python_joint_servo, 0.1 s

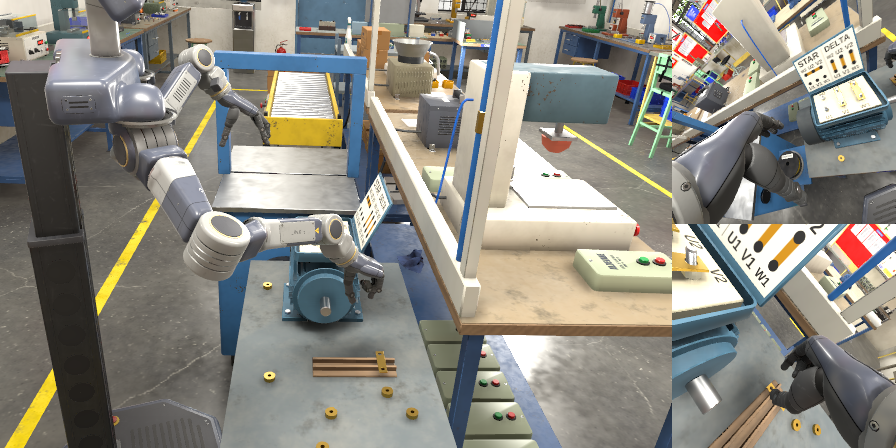R joints 69 70 -106 90 49 -40 33, 534 -310 907, 3 1 -100, 100 9 3, 20, tips 15 22 125, 15 71 125, 6 43 74, -10 40 66, -22 39 59. L joints -88 81 51 130 -85 -96 -36, 351 88 1182, 0 0 -100, -100 0 0, 96, tips 15 12 123, 21 -106 124, 4 -106 125, -13 -107 122, -28 -104 102. Torso joints 660. Base. Camera 10 -1350 1631, 36 83 -42, 93 -37 5
right.servo_j([1.209, 1.217, -1.848, 1.572, 0.851, -0.701, 0.571])
right.gripper.move(0.020)
right.move_thumb(0.015, 0.022, 0.125)
right.move_index(0.015, 0.071, 0.125)
right.move_middle(0.006, 0.043, 0.074)
right.move_ring(-0.010, 0.040, 0.066)
right.move_little(-0.022, 0.039, 0.059)
left.servo_j([-1.544, 1.422, 0.888, 2.268, -1.487, -1.681, -0.623])
left.gripper.move(0.096)
left.move_thumb(0.015, 0.012, 0.123)
left.move_index(0.021, -0.106, 0.124)
left.move_middle(0.004, -0.106, 0.125)
left.move_ring(-0.013, -0.107, 0.122)
left.move_little(-0.028, -0.104, 0.102)
torso.move(0.660)
base.move(0.000, 0.000, 0.000)

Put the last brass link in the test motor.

right.servo_j([1.194, 1.098, -1.831, 1.437, 0.679, -0.705, 0.716])
right.move_little(-0.022, 0.040, 0.059)
